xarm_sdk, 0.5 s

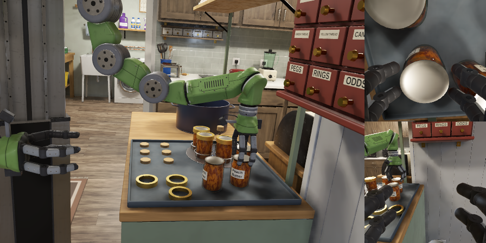R 443 34 230, 32 95 0, 95 -32 0, 81, tips 18 -49 147, 18 48 146, -18 48 146, -18 -49 147. L 421 592 109, 0 0 -100, -85 52 0, 66, tips 18 41 146, 18 -41 146, -18 -41 147, -18 40 146. Base. Camera 1091 -131 485, -79 55 -27, 56 83 7
right.set_servo_cartesian([443.1, 33.9, 229.8, 112.5, -89.9, 139.0])
right.set_gripper_position(545)
right.move_thumb(18.3, -48.6, 146.6)
right.move_index(18.4, 48.3, 146.4)
right.move_middle(-18.4, 48.3, 146.2)
right.move_ring(-18.4, -48.7, 146.7)
left.set_servo_cartesian([421.0, 591.8, 109.2, 179.8, 0.1, -121.4])
left.set_gripper_position(442)
left.move_thumb(18.4, 40.9, 146.3)
left.move_index(18.4, -40.8, 146.2)
left.move_middle(-18.4, -41.2, 146.6)
left.move_ring(-18.4, 40.4, 146.4)
base.move(0.0, 0.0, 0.0)

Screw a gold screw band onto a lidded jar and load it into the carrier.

right.set_servo_cartesian([443.0, 33.9, 229.8, 122.1, -89.9, 129.4])
right.set_gripper_position(547)
right.move_thumb(18.3, -49.0, 146.6)
right.move_index(18.4, 48.6, 146.4)
right.move_middle(-18.4, 48.0, 146.0)
right.move_ring(-18.4, -48.2, 146.7)
left.set_servo_cartesian([421.9, 562.8, 147.0, 179.8, -0.1, -125.9])
left.set_gripper_position(449)
left.move_thumb(18.4, 41.3, 146.3)
left.move_index(18.4, -41.4, 146.2)
left.move_middle(-18.4, -41.8, 146.6)
left.move_ring(-18.4, 41.0, 146.4)
base.move(0.1, -0.2, 0.0)
